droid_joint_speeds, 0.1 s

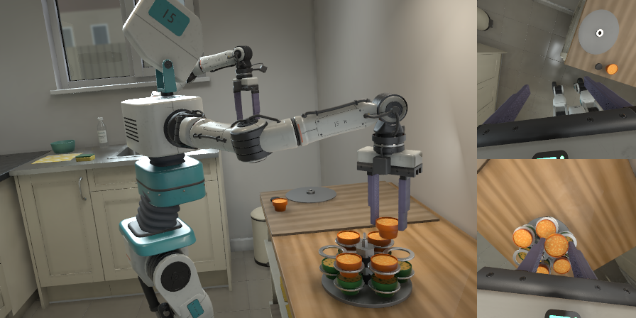R joints 75 89 -63 60 84 -101 -48, 320 -713 1004, 0 1 -100, 31 -95 -1, 53. L joints 126 27 -99 91 -58 97 -116, 428 103 1166, 0 0 -100, 0 -100 0, 128. Torso joints 385. Base. Camera -367 -1338 1373, 44 87 -22, 88 -47 -8

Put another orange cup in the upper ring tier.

[-0.05, -0.17, 0.00, -0.56, -0.08, 0.12, -0.43, 0.61, 0.00, 0.00, 0.00, 0.00, 0.00, 0.00, 0.00, 0.00, 0.000, 0.000, 0.000, 0.00]
